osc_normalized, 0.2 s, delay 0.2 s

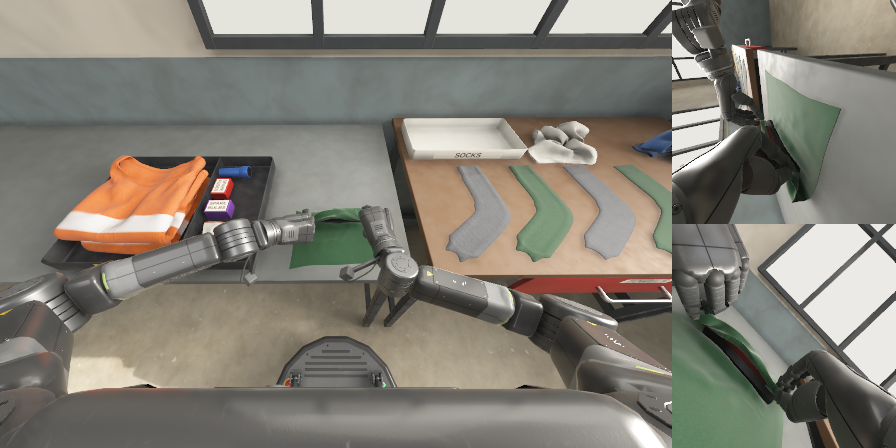R 470 -84 37, 64 0 -77, 74 24 62, 0, tips 18 46 122, 22 57 127, 8 53 126, -13 47 122, -27 49 110. L 454 96 38, 79 0 -61, 8 99 11, 0, tips 14 -45 124, 22 -53 126, 4 -43 123, -13 -46 122, -28 -49 109. Base. Head 0 52. Camera 90 1 560, 57 0 -82, 0 -100 0

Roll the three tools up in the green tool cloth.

[0.000, 0.000, 0.000, 0.000, 0.000, 0.000, 1.00, 0.000, 0.000, 0.000, 0.000, 0.000, 0.000, 0.000, 0.000, 0.000, 0.000, 0.000, 0.000, 0.000, 0.000, 0.000, 0.001, 0.026, -0.003, 0.000, 0.000, 0.000, 1.00, 0.000, 0.000, 0.000, 0.000, 0.000, 0.000, 0.000, 0.000, 0.000, 0.000, 0.000, 0.000, 0.000, 0.000, 0.000, 0.000, 0.000, 0.000, 0.000, 0.000]
